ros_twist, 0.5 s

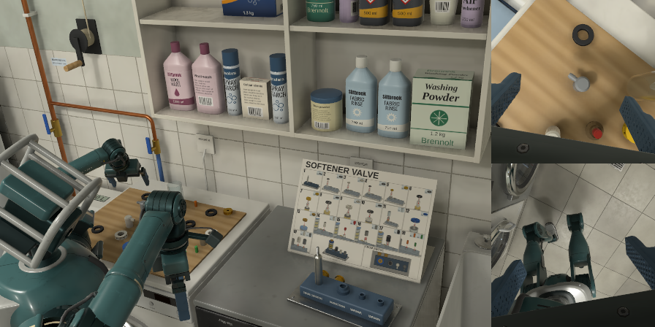R 311 -165 345, 0 0 -100, 0 -100 0, 110. L 192 758 145, 13 48 -87, 97 -26 0, 110. Base. Camera 322 -1096 1092, 14 88 -45, 98 -20 -9

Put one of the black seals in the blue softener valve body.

right_twist: {linear: {x: 0.000, y: 0.000, z: 0.000}, angular: {x: 0.00, y: 0.00, z: 0.00}}
right_gripper: {position: 0.110}
left_twist: {linear: {x: 0.048, y: 0.130, z: -0.065}, angular: {x: 0.09, y: -0.03, z: -0.23}}
left_gripper: {position: 0.068}
cmd_vel: {linear: {x: 0.000, y: 0.000}, angular: {z: 0.000}}
